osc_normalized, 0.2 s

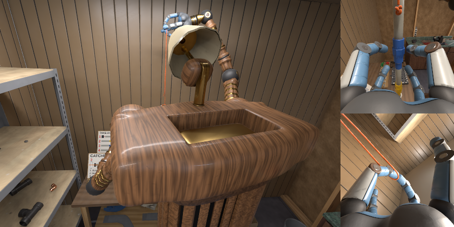R 651 -46 1223, 22 93 -31, 8 30 95, 0, tips 0 -7 163, 115 0 177, 0 7 163, -115 0 177. L 555 -30 539, -29 -96 -1, -69 20 70, 76, tips 0 47 179, 48 0 179, 0 -48 179, -47 0 179. Base. Camera -453 298 1127, 86 -33 -39, -33 -94 5

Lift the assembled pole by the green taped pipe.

[0.001, 0.002, 0.000, 0.000, 0.000, 0.000, 1.00, 0.000, 0.000, 0.000, 0.000, 0.000, 0.000, 0.000, 0.000, 0.000, 0.000, 0.000, 0.000, 0.001, 0.001, 0.209, -0.001, 0.011, -0.002, 0.22, 0.000, 0.000, 0.000, 0.000, 0.000, 0.000, 0.000, 0.000, 0.000, 0.000, 0.000, 0.000, 0.000, 0.000, 0.000]
